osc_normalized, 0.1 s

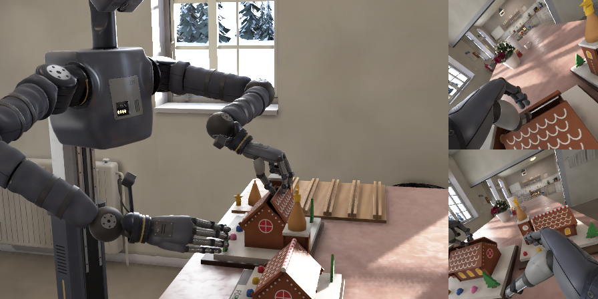R 533 -235 1024, 13 89 -44, 98 -4 20, 96, tips 15 -12 123, 21 106 124, 4 106 125, -13 107 122, -28 104 102. L 585 34 1061, 27 9 -96, -92 -28 -28, 12, tips 15 -33 124, 24 -59 125, 8 -59 125, -10 -43 55, -22 -42 51. Base. Camera 1211 -1238 1480, -51 83 -22, 85 52 -2

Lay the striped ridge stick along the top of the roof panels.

[0.000, 0.000, 0.000, 0.000, 0.000, 0.000, -1.00, 0.000, 0.000, 0.000, 0.000, 0.000, 0.000, 0.000, 0.000, 0.000, 0.000, 0.000, 0.000, 0.000, 0.000, 0.000, -0.009, -0.005, 0.013, -0.001, 0.017, 0.000, 0.76, 0.000, 0.000, 0.000, 0.000, 0.000, 0.000, 0.000, 0.000, 0.000, 0.000, 0.000, 0.000, 0.000, 0.000, 0.000, 0.000, 0.000, 0.000]
